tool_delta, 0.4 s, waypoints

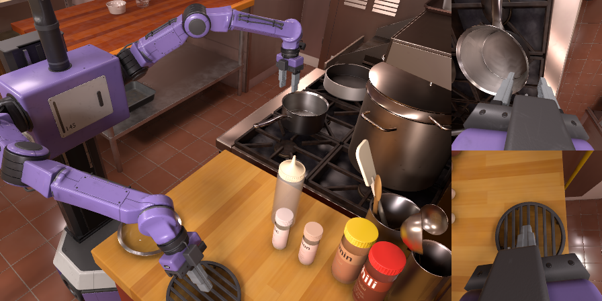R -39 768 426, 49 82 -31, -53 0 -85, 0. L 253 696 1216, 7 99 -8, -64 11 76, 51. Camera 825, 1 65 76, 100 -1 0

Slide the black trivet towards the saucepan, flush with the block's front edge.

R483500524500500500500 L500500501500500500500
